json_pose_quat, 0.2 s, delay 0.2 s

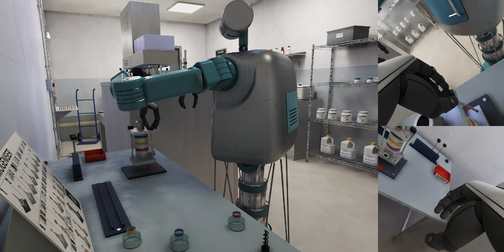R 421 -129 258, 0 0 -100, 70 71 0, 38, tips 14 20 124, 24 73 125, 7 73 125. L 373 243 209, 1 -1 -100, 33 94 0, 17, tips 25 -33 123, 23 -68 126, 4 -62 125. Base. Camera -372 1018 393, 56 -81 -18, -82 -57 -3
{"right": {"position": [0.421, -0.129, 0.258], "rotation": [0.000, 0.381, 0.924, 0.002], "gripper": 0.038, "thumb": [0.014, 0.020, 0.124], "index": [0.024, 0.073, 0.125], "middle": [0.007, 0.073, 0.125]}, "left": {"position": [0.373, 0.243, 0.209], "rotation": [0.005, 0.170, 0.985, -0.002], "gripper": 0.017, "thumb": [0.025, -0.033, 0.123], "index": [0.023, -0.068, 0.126], "middle": [0.004, -0.062, 0.125]}, "base": [0.000, 0.000, 0.000]}

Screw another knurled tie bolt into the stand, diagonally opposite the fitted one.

{"right": {"position": [0.421, -0.128, 0.258], "thumb": [0.015, 0.020, 0.124]}, "left": {"position": [0.371, 0.244, 0.208], "rotation": [0.002, 0.171, 0.985, 0.000], "gripper": 0.020, "thumb": [0.025, -0.032, 0.123], "middle": [0.004, -0.065, 0.124]}}
